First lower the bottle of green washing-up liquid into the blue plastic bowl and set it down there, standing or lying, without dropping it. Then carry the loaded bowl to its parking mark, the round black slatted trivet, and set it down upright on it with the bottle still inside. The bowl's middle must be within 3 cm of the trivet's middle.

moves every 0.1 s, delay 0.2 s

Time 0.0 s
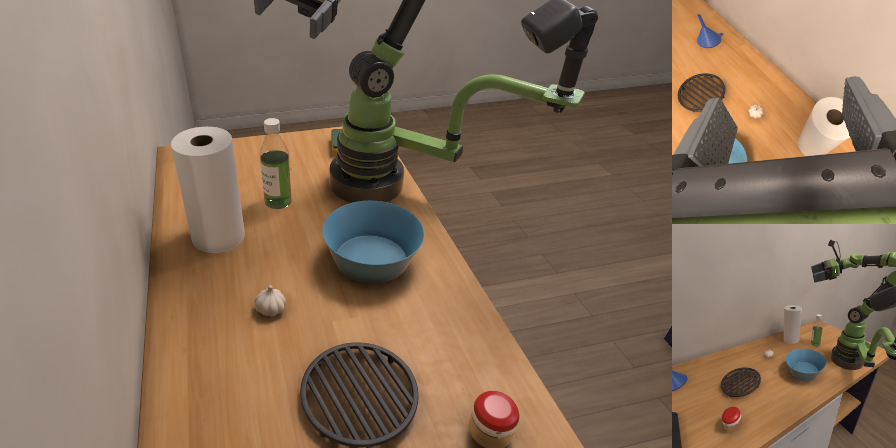C538 R481561469452532418412476542094

hold
R499503500501500499500
R498507501502499499500
R496516503506498497500
R493527506510497494500
R489538510514495492500
R487546514516494490500
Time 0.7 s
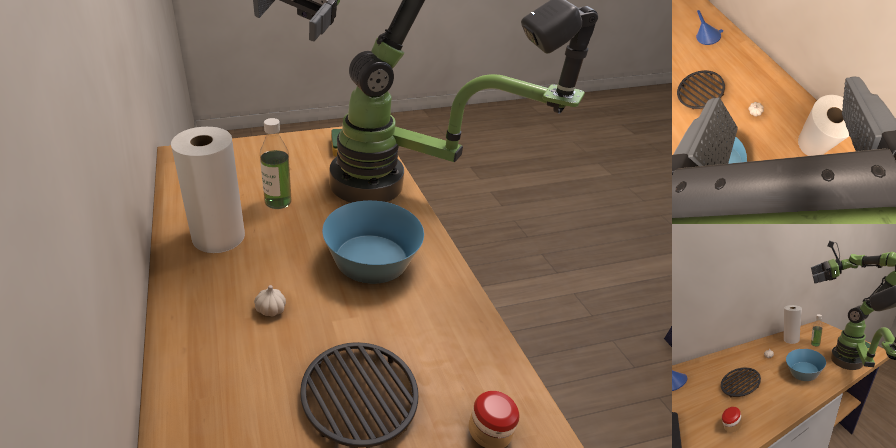C538 R481564470454536419411477540094

R486552518517492488500
R486554521518492487476
R486555525518491487500
R486555528518491487500
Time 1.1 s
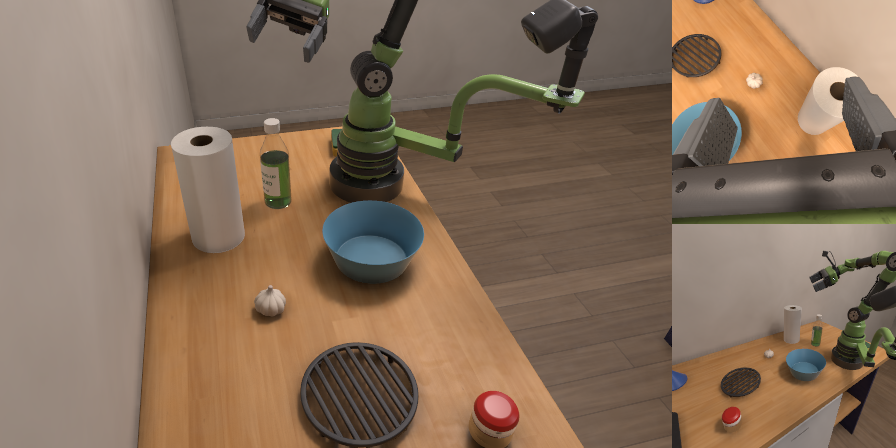C538 R477578474464554424407480530093

R487555531518490487500
R488555532517490486500
R490552531515490488500
R492547528513492489500
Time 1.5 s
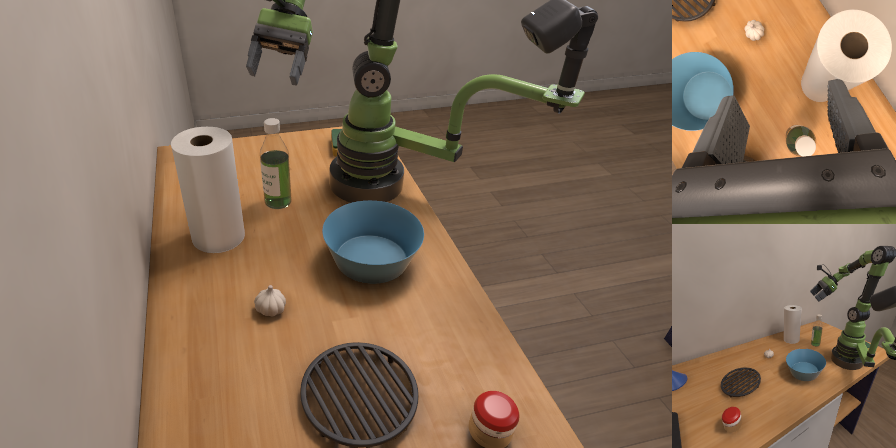C538 R473593481478569431403488519070

R494537521509494493500
R496527514506496495500
R498516507
R499509503
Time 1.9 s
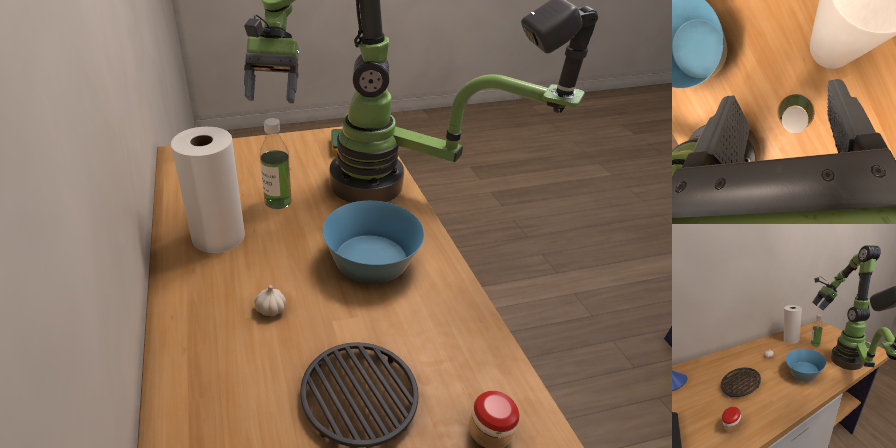C538 R470609491494581441400499508070

hold
hold
R500500500
hold
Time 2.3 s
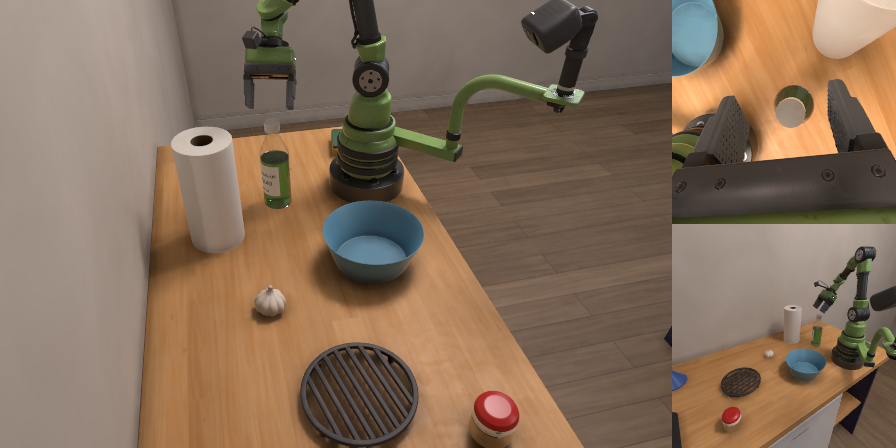C538 R469612492496582442400500507070

hold
R500503500
R500509500
R500519499
R500529499
R500533499
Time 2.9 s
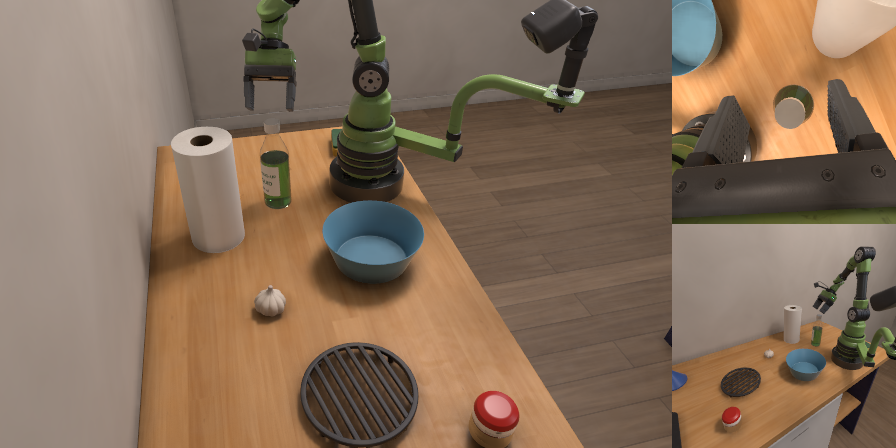C538 R469613492496582443400500507070

R500532500
R500525501
R500518501
R500511500
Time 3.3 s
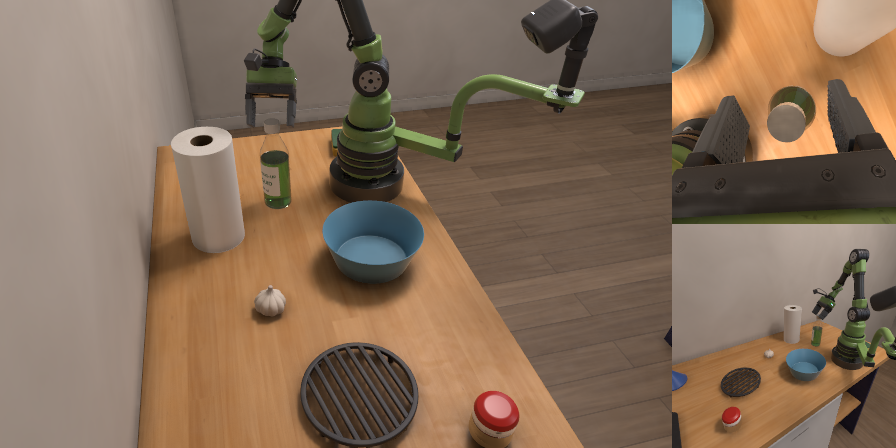C538 R469623491496582442400500507070

hold
hold
R500501500501500500460
R500500500500500500460
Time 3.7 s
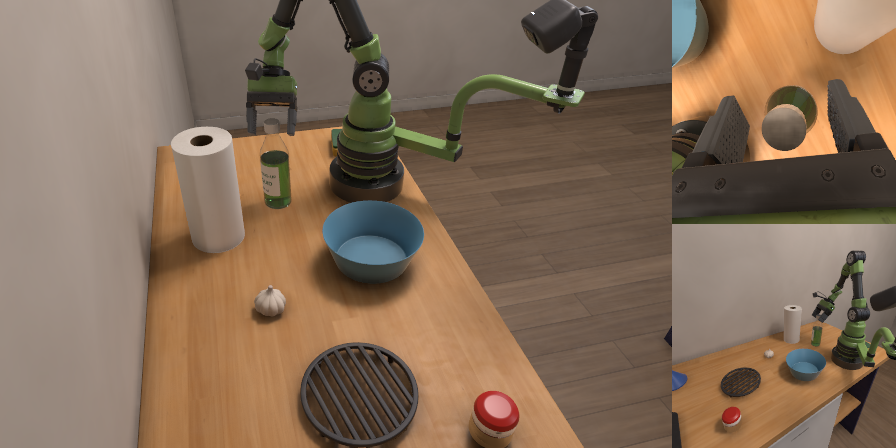C538 R469627492496582442400500507070

R500500500500500500460
R500500500500500500460
R500500500500500500468
hold
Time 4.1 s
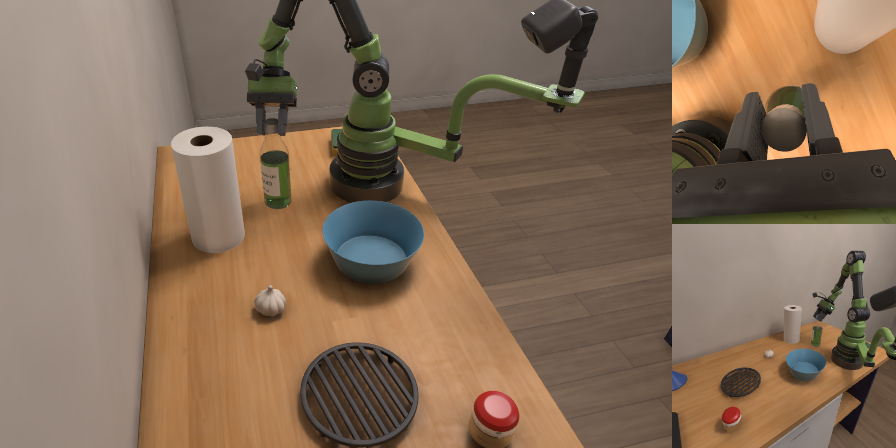C538 R469627492496582443400500507031

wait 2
R500497500
R500492500
R500483499
R503474497500499500500
R512465486500494500500
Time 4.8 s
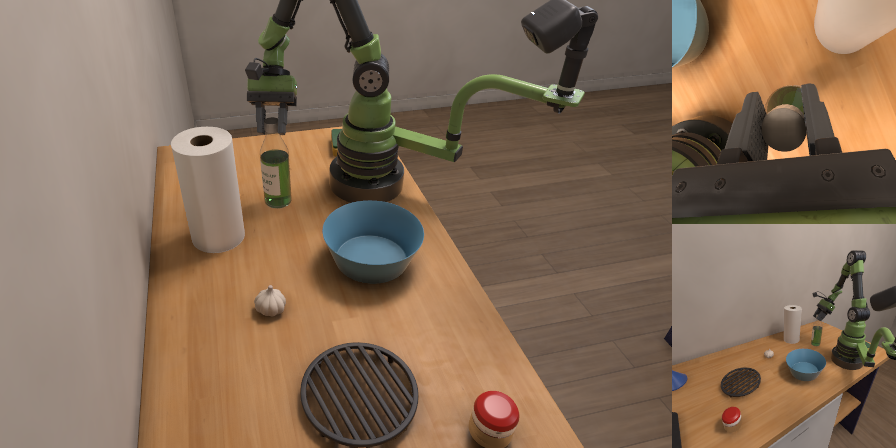C538 R469626492496582443400500507031

R522460474500488500500
R533461463500482500500
R540464456500478500500
R545469453499477500500
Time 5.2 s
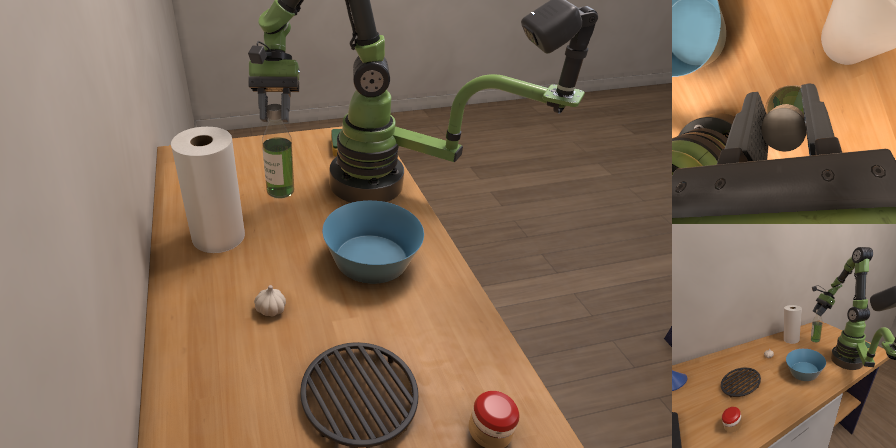C538 R474614485502582443400500497031

R548472452499476500500
R551476453499475500500
R554479453499475499500
R555485454499475499500
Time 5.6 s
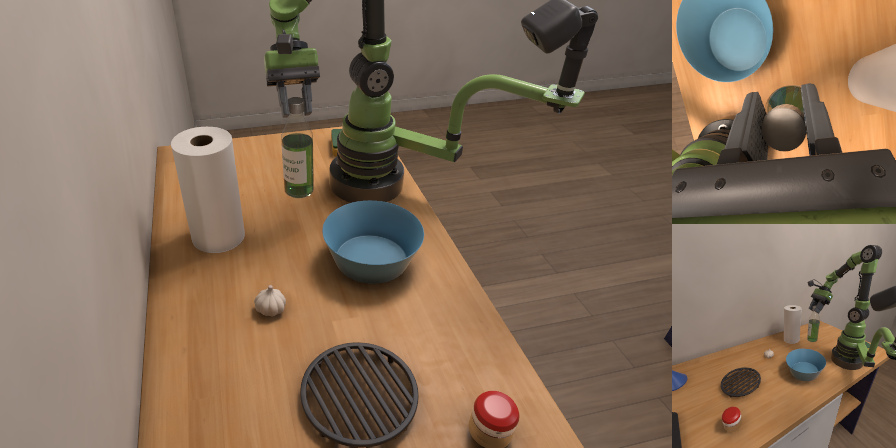C538 R486606472513583445403500476031

R557490455499476499500
R557496456499476499500
R557500458499477499500
R552504463499480499500
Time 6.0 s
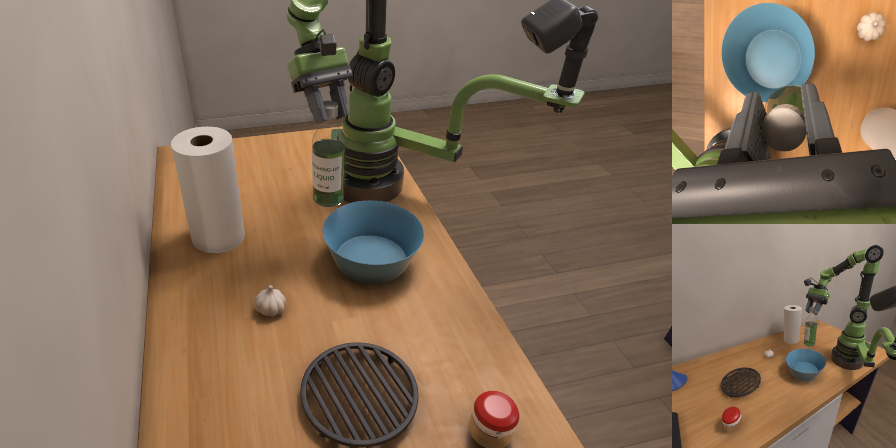C538 R505602456529583452414500449031

R545506469499483499500
R532508478499488499500
R520509486
R510507493500496500500
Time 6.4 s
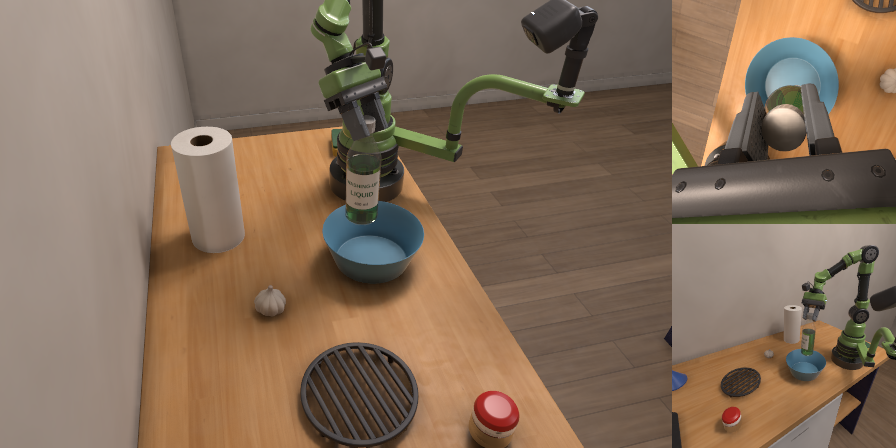C538 R520603446538582458426500433031

R504504497500498500500
hold
hold
hold
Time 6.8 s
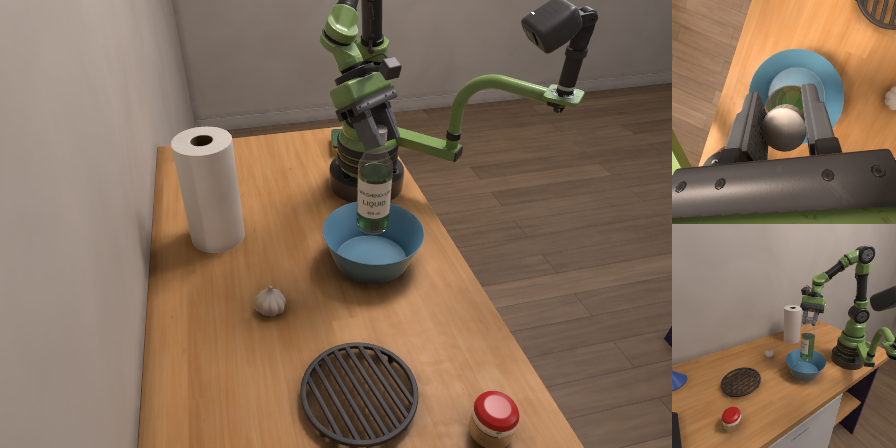C538 R522605444540582459428500430031

R501505500
R501512500
R501523501
R501532501
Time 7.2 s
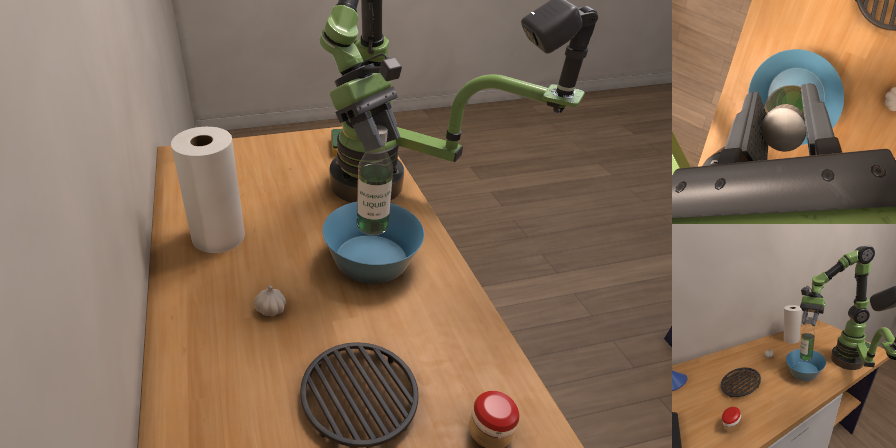C538 R522606444540582459428500430031

R501537501
R501538501
R500534502
R500529502
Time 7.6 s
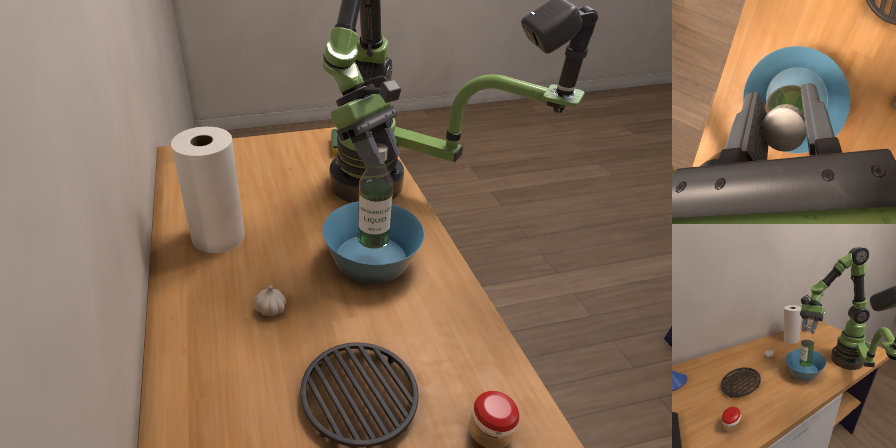C538 R523617444540582459428500430031

R499521501
R499514501
hold
R500504500500500500539
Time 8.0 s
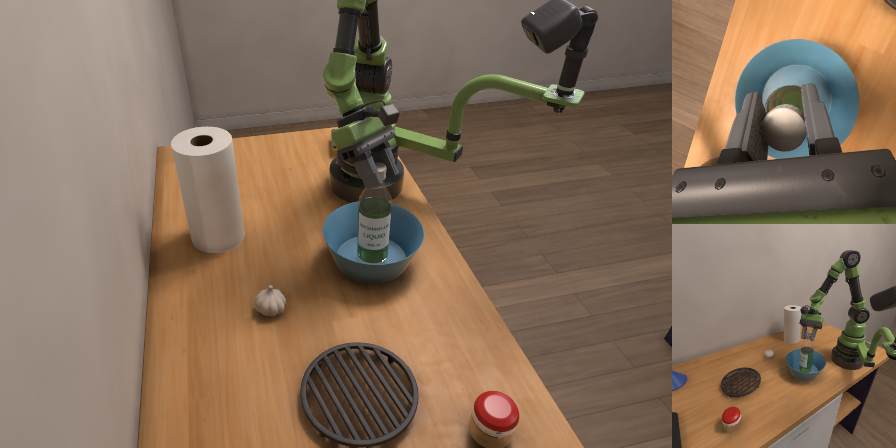C538 R523625444540582459428500430031

hold
hold
R500501500
hold
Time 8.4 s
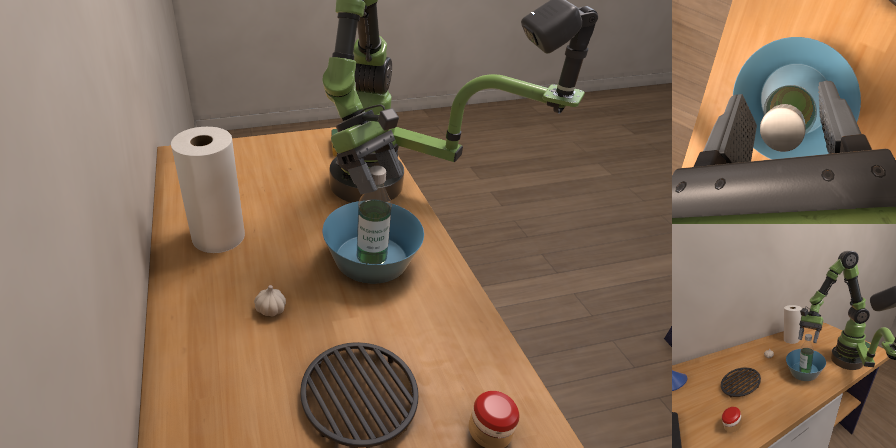C538 R523626444540582459428500430070

hold
hold
R498496502
R495491505
R487486513501502498500
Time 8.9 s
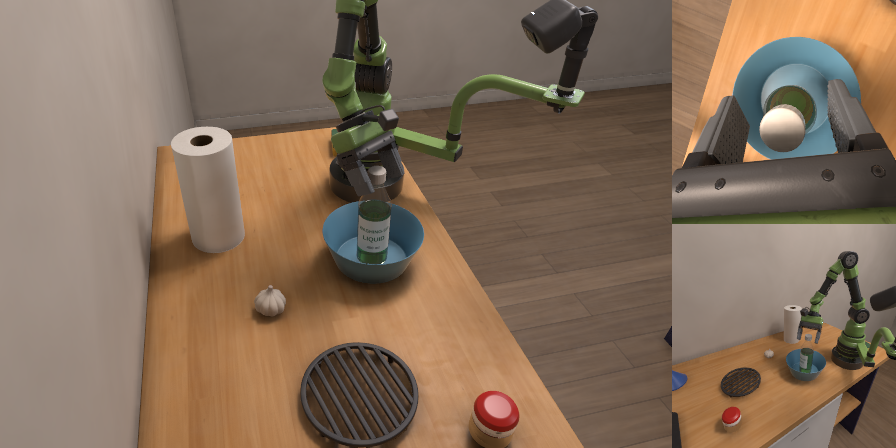C538 R523626444540582459428500430070

R478486520503505496500
R468498523506510493500
R461514521509515490500
R459529512510518488500
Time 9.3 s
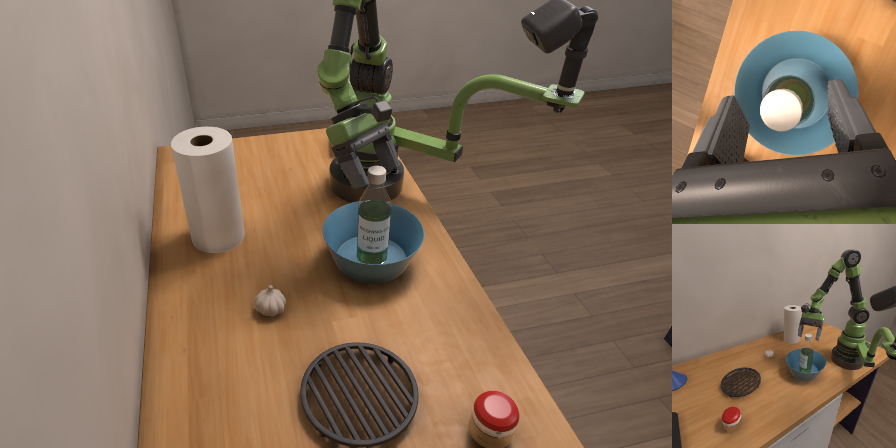C538 R519622448541581459426503432070

R459538502509521487466
R460544492508522487500
R462546487507522488500
R467545485506521489500
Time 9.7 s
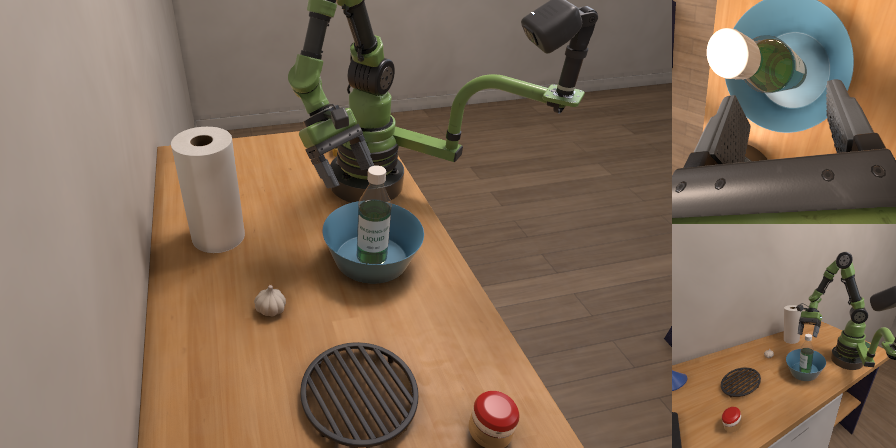C538 R508629452543580459418517446058

R473541485505518491500
R482533487503514494500
R490525490502509496500
R496515494
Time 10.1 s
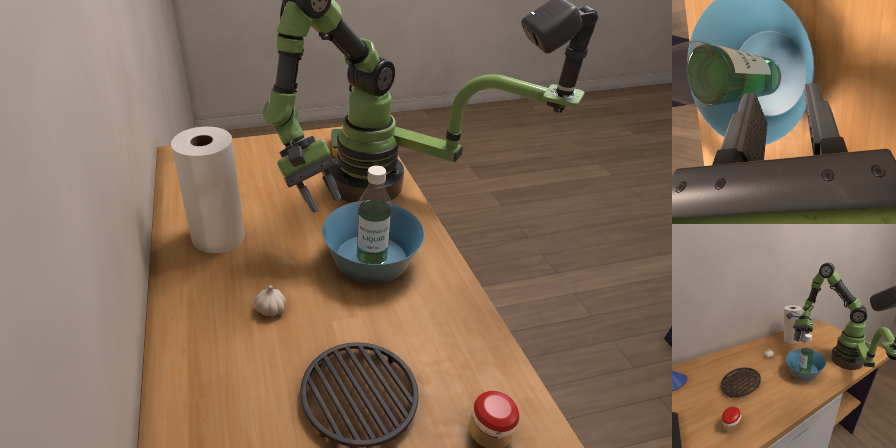C538 R497642448544577455411531466036

R499508497
hold
hold
hold
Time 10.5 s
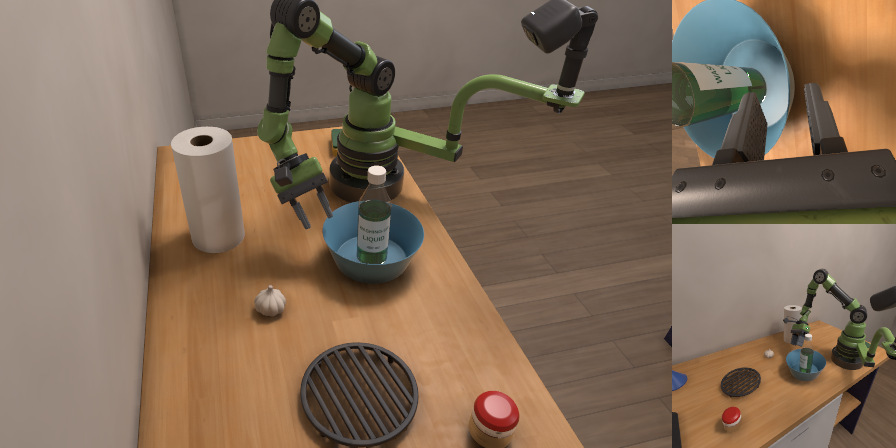C538 R495648445543577453410535474036

R502504498
R505509495
R510518489
R514525485
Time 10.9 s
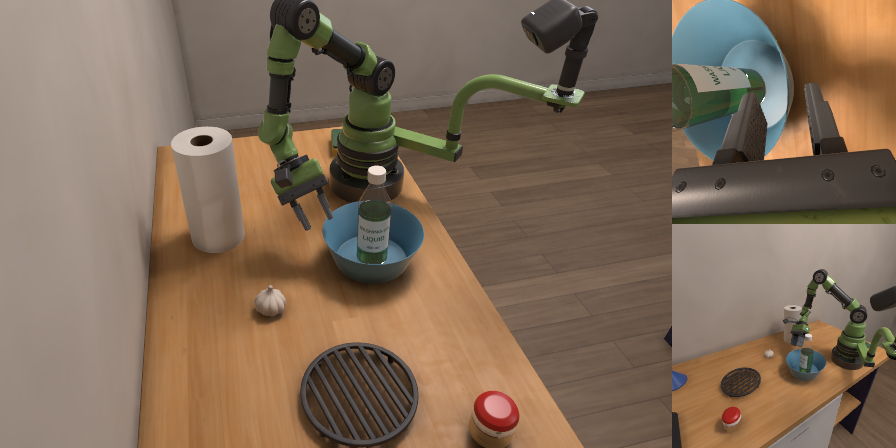C538 R495650445543577453410534474036

R515527483
R514525485
R511519488
R508513492
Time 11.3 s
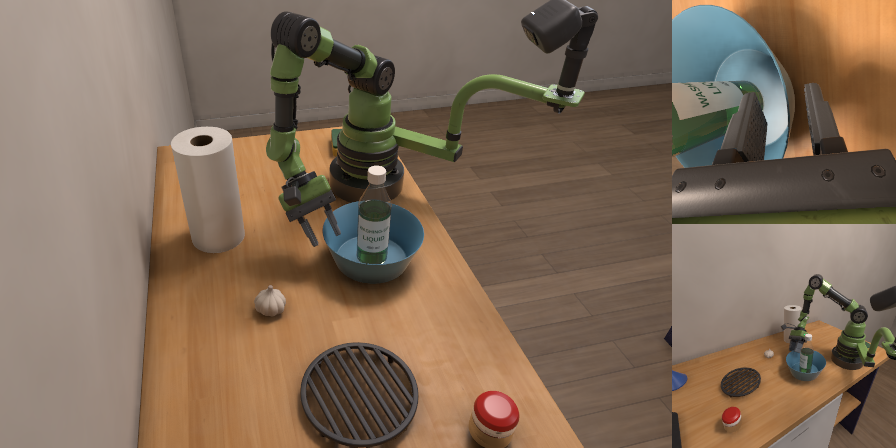C538 R499657440543577453410535474036

R504508495
R502504498
hold
R500500500500500500464
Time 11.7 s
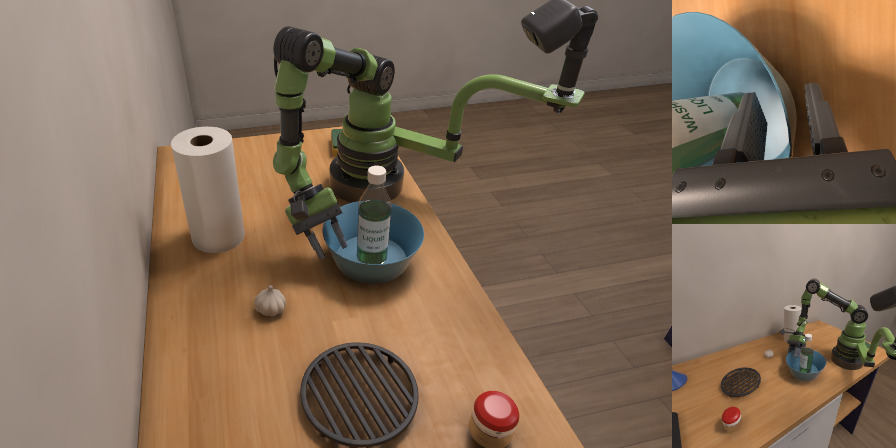C538 R501661438543577453410535474036

R500500500
hold
hold
hold
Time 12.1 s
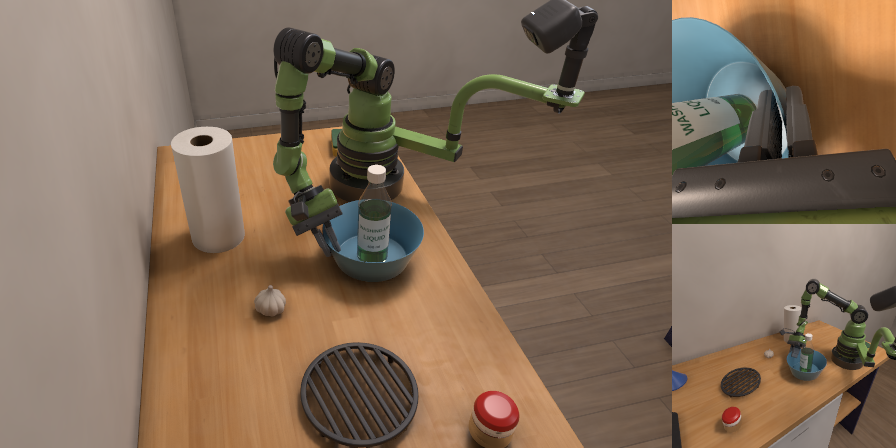C538 R501661438543577453410534474008

hold
R500495500
R500489499
R499479494500502499500
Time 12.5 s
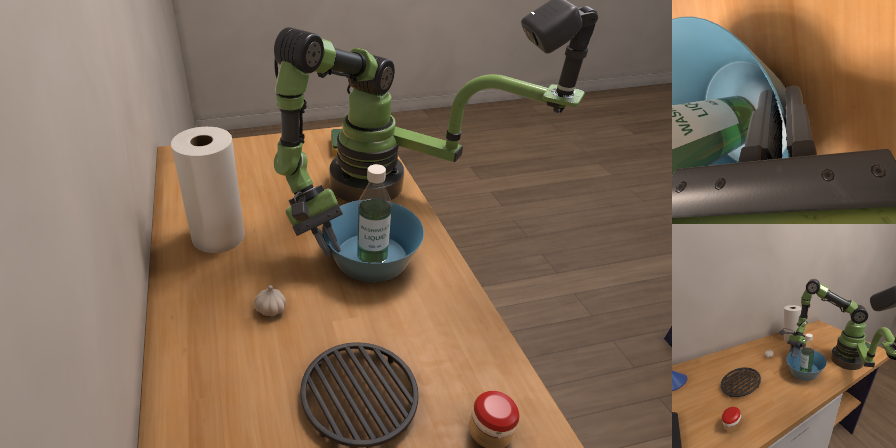C538 R501661438542577453410534474008

R497472486500504499500
R493469471500507499500
R489471456500511499500
R486475444500514499500
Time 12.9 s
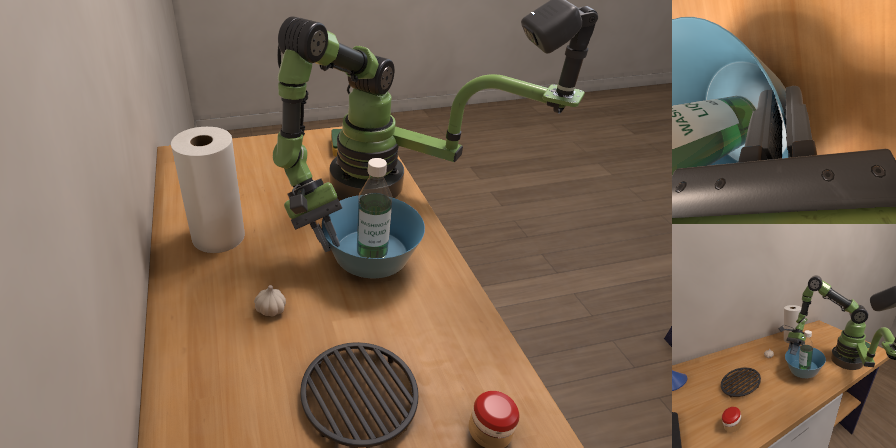C538 R501655435541577451409533476008

R486479439500516498500
R486483437500517498500
R487485439500517498500
R489488442500518499500
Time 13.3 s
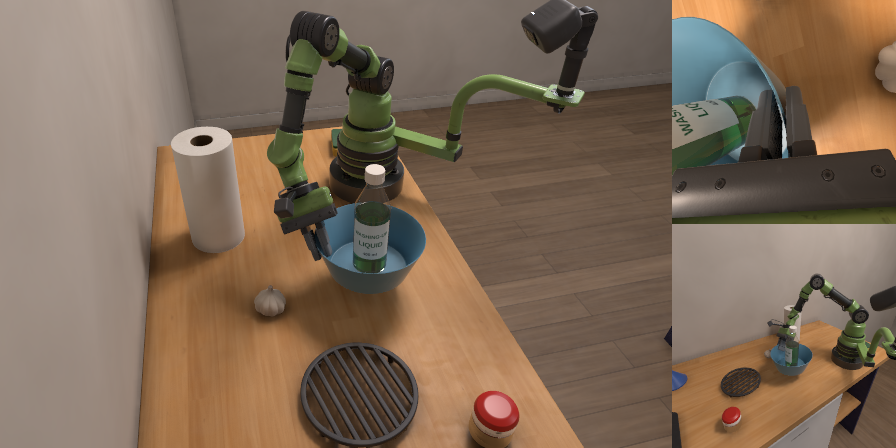C538 R496647416533577446406533491008

R490489446499518499500
R492491451499517499500
R493493455499517498500
R494495460499516498500
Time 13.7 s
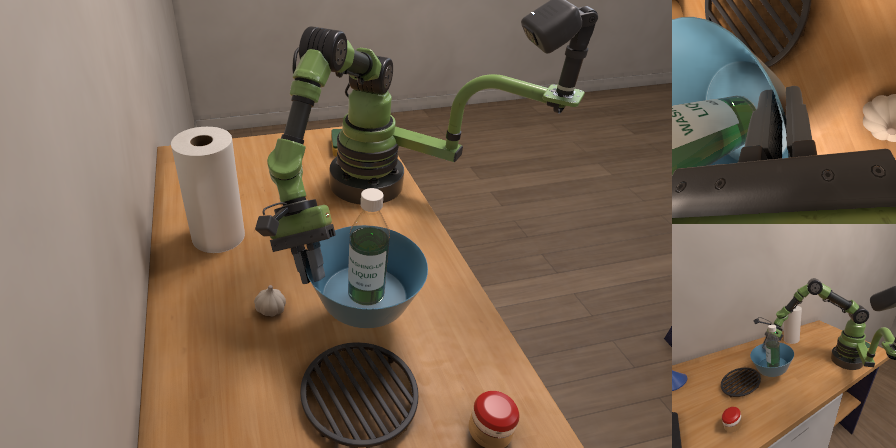C538 R493645401523578441406533507008

R495497464499516498500
R496498468499515499500
R497499471499515499500
R498500474499514499500
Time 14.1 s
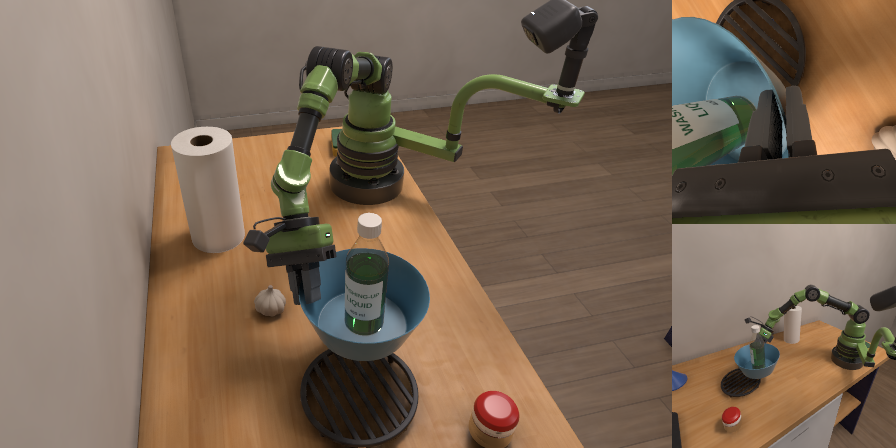C538 R491643389513578438408533522008

R498502477499514498500
R499503480499514498500
R500504482499514498500
R500505485499512499500
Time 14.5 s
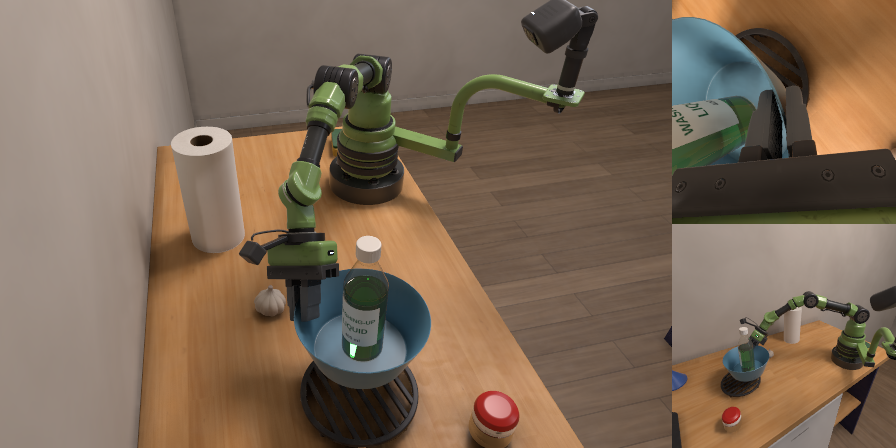C538 R491644381503577437413533536008

R501505488499510499500
R501506491499508498500
R501507494
R501505496499503498500
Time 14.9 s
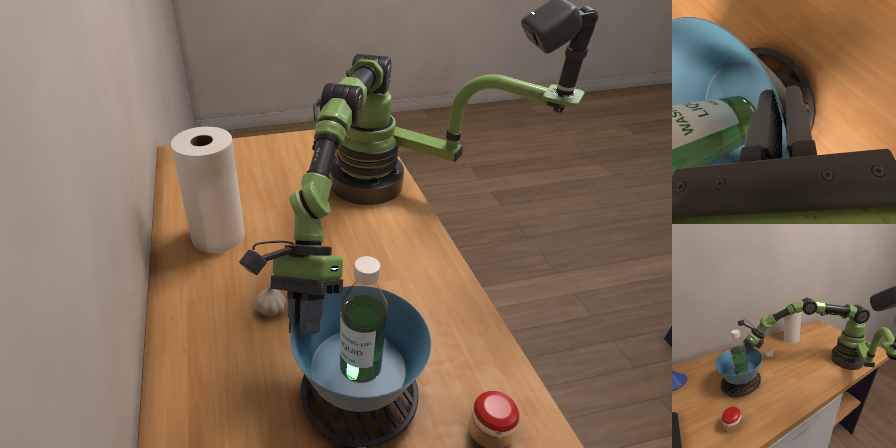C538 R491646376495577437418532547008

hold
hold
R500499500499500498500
R500499500
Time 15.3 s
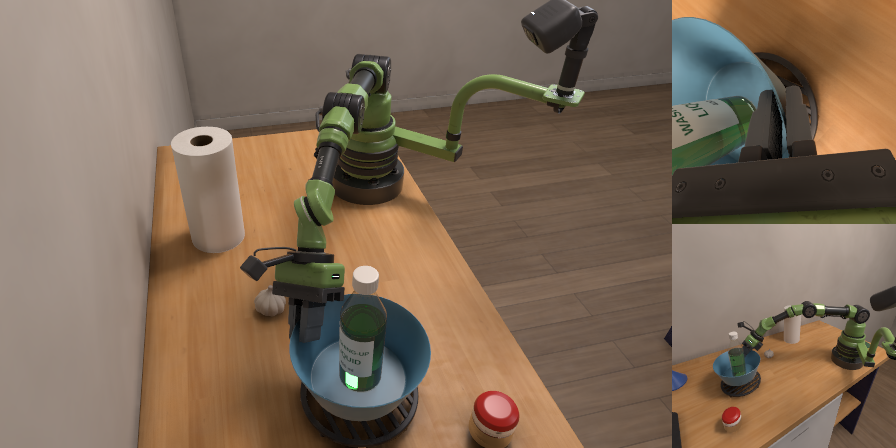C538 R491648375493577437420533550008

hold
hold
R501506499
R501513499
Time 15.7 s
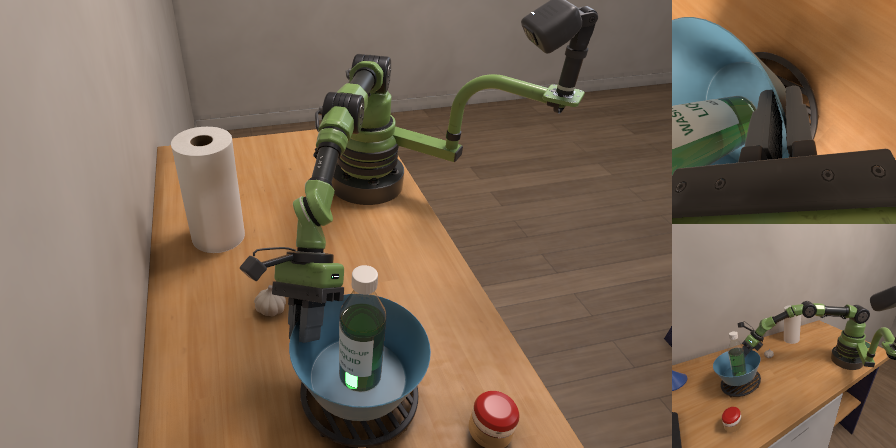C538 R491648375493577437420534550008

R501519499
R500521499
R500518499
R500514500499500498500
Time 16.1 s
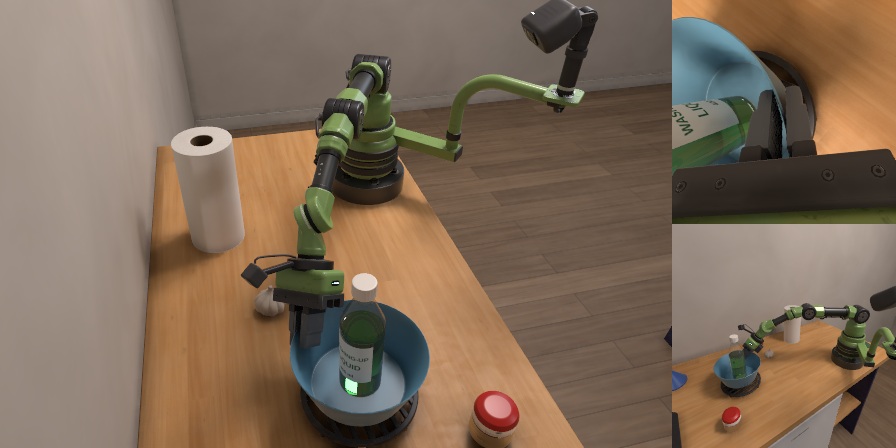C538 R491652375493577437420534550008

hold
hold
hold
hold
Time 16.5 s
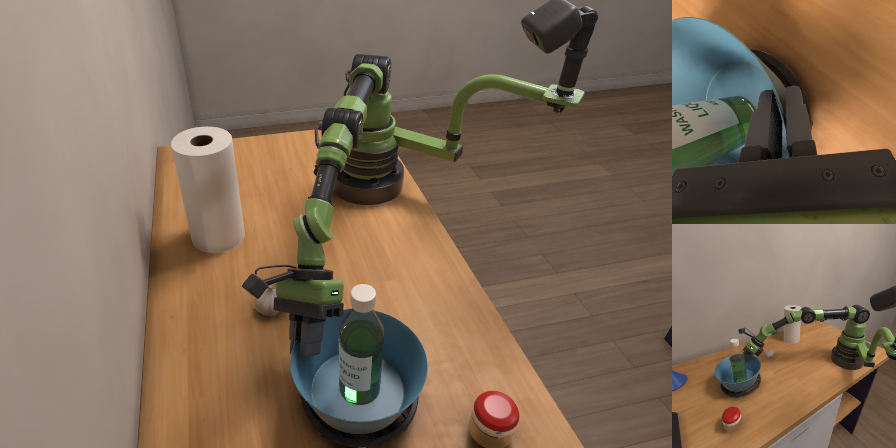C538 R491656375494577436420535550008

R501501499500500500528
R501500500
R501500501
R501498502
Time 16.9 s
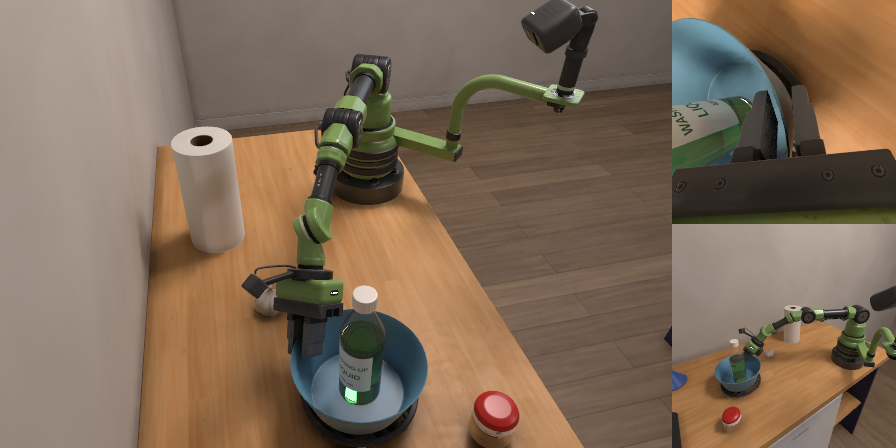C538 R491656375494577436420535550036

R501492505
R501485509
R501475515
R502466520
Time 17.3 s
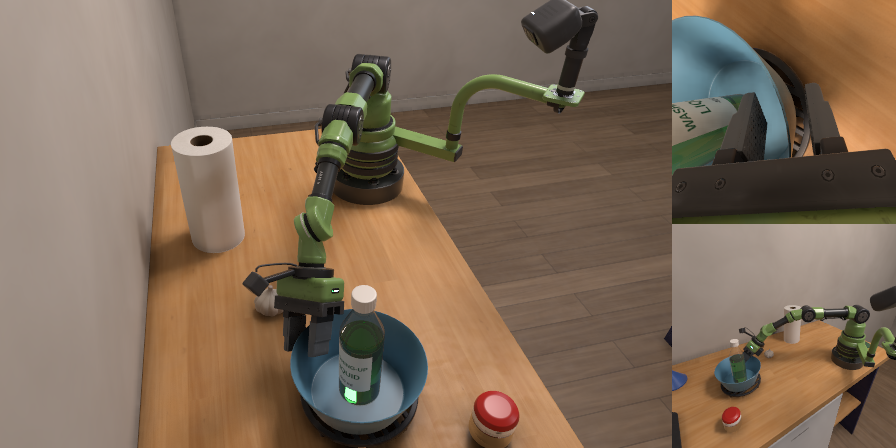C538 R491655376494577436420535550036

R502456524
R502449526
R502449525
R502454522501500500534
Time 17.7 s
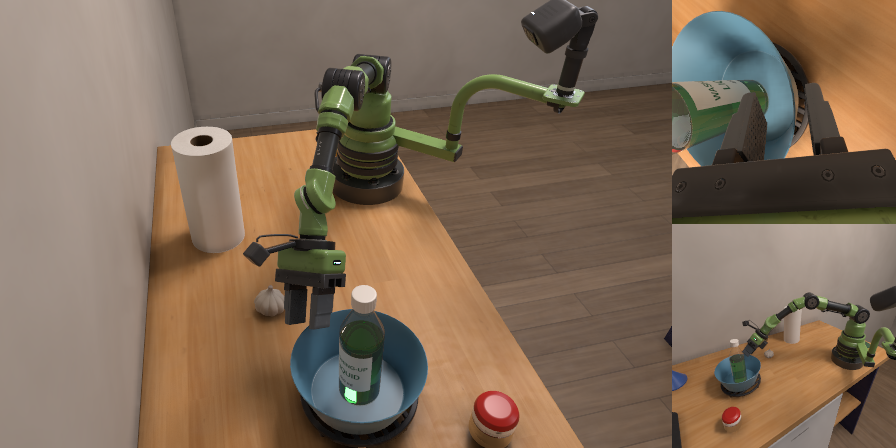C538 R492642383494577436420535550036

R502465516
R501475511
hold
R500493503
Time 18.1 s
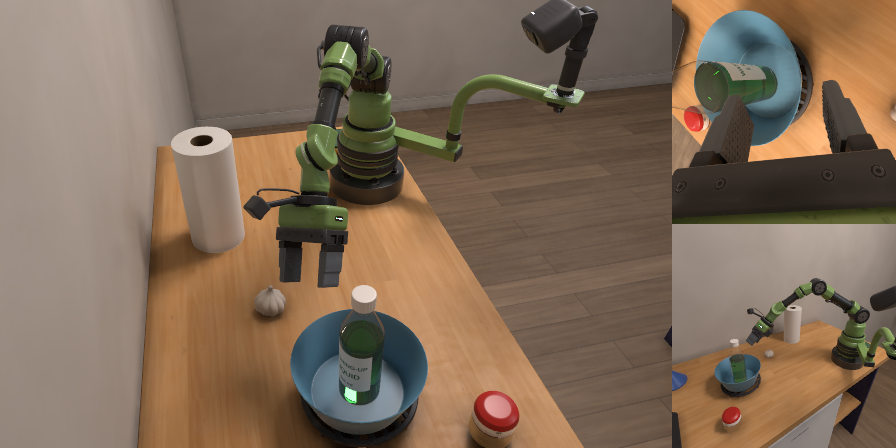C538 R492630389494577437420534550070

hold
hold
hold
hold
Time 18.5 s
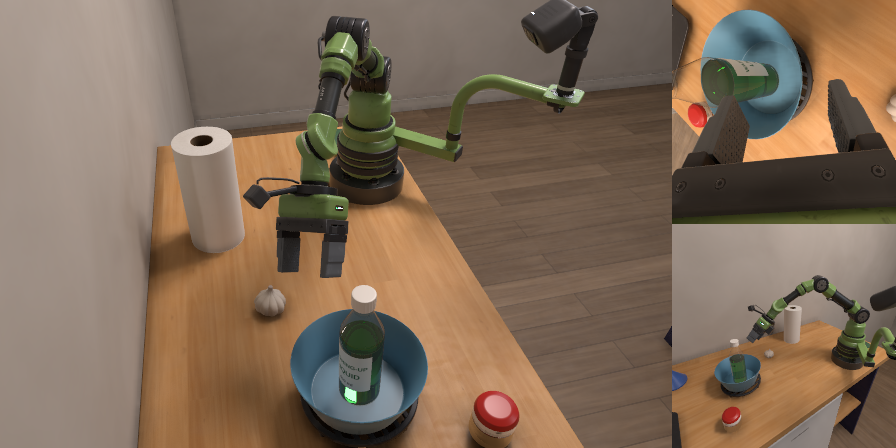C538 R492628389494577437420534550070

hold
hold
hold
hold
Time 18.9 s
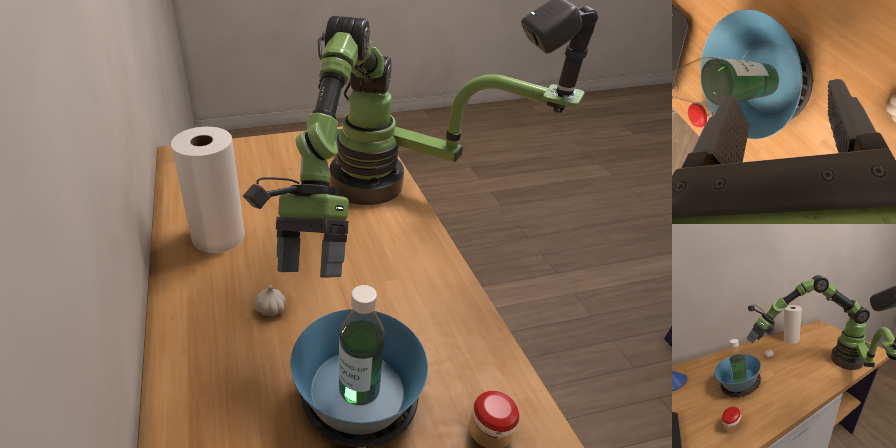C538 R492628389494577437420534550070

hold
hold
hold
hold
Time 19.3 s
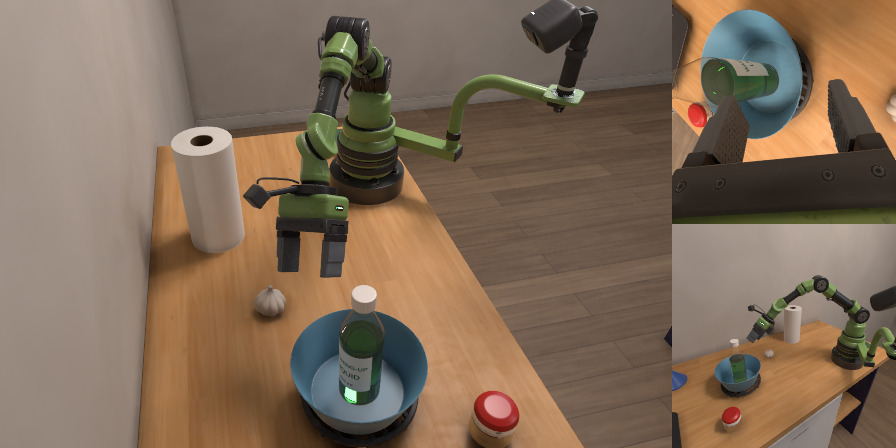C538 R492628389494577437420534550070

done
